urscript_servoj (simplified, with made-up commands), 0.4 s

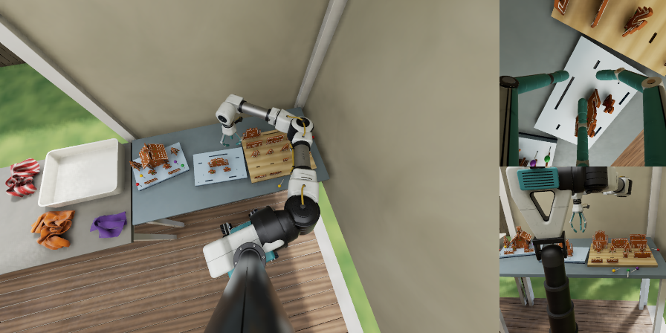R joints 73 36 -81 79 -104 87 56, 582 -150 164, 0 -2 -100, -97 25 0, 48, tips 0 -31 199, 26 15 200, -26 15 199. Torso joints 524. Base. Camera 28 -30 1185, 33 -14 -93, -40 -92 0
servoj([1.2815, 0.6305, -1.4123, 1.3714, -1.8127, 1.5231, 0.9821])
rq_move(186)
set_thumb([0.000, -0.031, 0.199])
set_index([0.026, 0.015, 0.200])
set_middle([-0.026, 0.015, 0.199])
set_torso([0.524])
set_base([0.000, 0.000, 0.0000])

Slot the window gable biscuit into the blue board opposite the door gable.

servoj([1.2864, 0.7297, -1.3858, 1.1973, -1.7751, 1.4903, 0.6604])
rq_move(184)
set_base([0.000, 0.000, -0.0003])
